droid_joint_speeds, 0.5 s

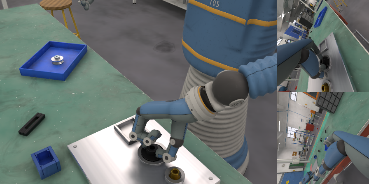R joints 150 38 -47 127 86 -78 -62, 487 -446 257, 36 93 4, 85 -31 -43, 154, tips 26 -17 196, 37 167 198, 7 168 200, -22 168 194. L joints 100 59 58 93 -58 -25 -71, 747 366 15, 39 7 -92, -28 96 -5, 14, tips 29 -47 176, 31 -103 178, 11 -70 120, -19 -64 107. Torso joints 289. Camera 1078 784 628, -45 -67 -59, -83 56 1

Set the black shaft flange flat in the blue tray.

[0.00, 0.00, 0.00, 0.00, 0.00, 0.00, 0.00, 0.00, 0.000, 0.000, 0.000, 0.000, 0.000, 0.000, 0.000, 0.000, 0.000, 0.000, 0.000, 0.000, 0.01, 0.01, 0.00, 0.01, 0.00, -0.01, 0.01, 1.00, 0.004, -0.030, -0.009, 0.006, 0.025, -0.013, 0.000, 0.000, -0.015, 0.000, -0.001, -0.015, 0.000]
